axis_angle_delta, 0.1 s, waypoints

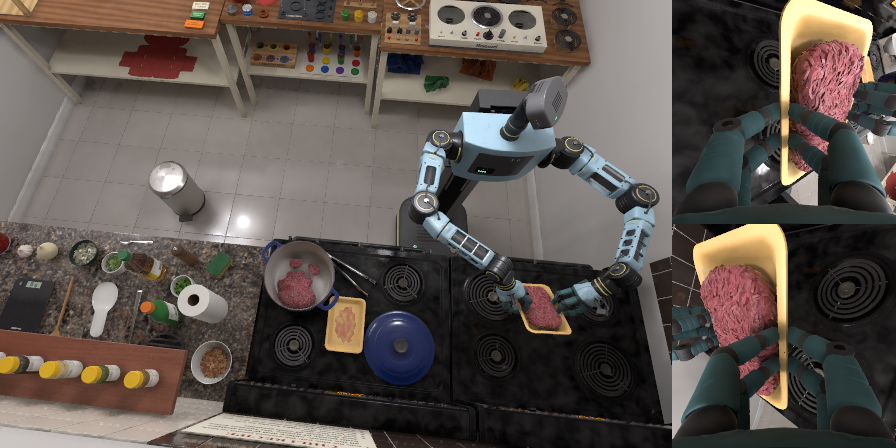R 628 57 213, 38 57 -72, 27 -82 -50, 2, tips 19 -10 129, 19 8 130, -19 8 130, -19 -10 130. L 627 194 214, 39 -58 -72, -27 -82 51, 2, tips 19 10 130, 19 -8 130, -19 -8 130, -19 10 130. Base. Camera 864 -555 1490, -36 -3 -93, -7 100 -1

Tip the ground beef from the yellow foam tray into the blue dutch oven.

right position: -0.1 -0.1 0.1; rotation: 0.00 0.29 -0.96 0.3; gripper: 0.0; thumb: 0.0 1.8 -0.9; index: 0.0 -2.8 -1.8; middle: 0.0 -2.8 -1.8; ring: 0.0 2.9 -1.8
left position: -0.1 0.0 0.2; rotation: 0.93 -0.33 0.16 0.1; gripper: 0.0; thumb: 0.0 -1.9 -1.0; index: 0.0 2.8 -1.8; middle: 0.0 2.8 -1.8; ring: 0.0 -3.0 -1.8
base: -0.4 -1.6 -1.1
